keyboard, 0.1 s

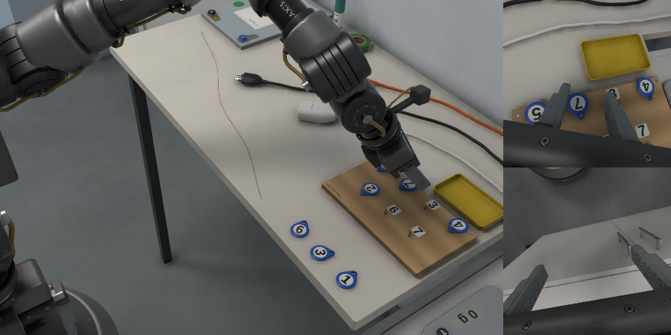R -280 637 355, 0 100 0, 84 0 54, 110. L 283 703 731, 61 79 8, 14 -1 -99, 44. Camera 755, 0 69 73, 100 1 0

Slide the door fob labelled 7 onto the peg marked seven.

L> a1 f5 w1
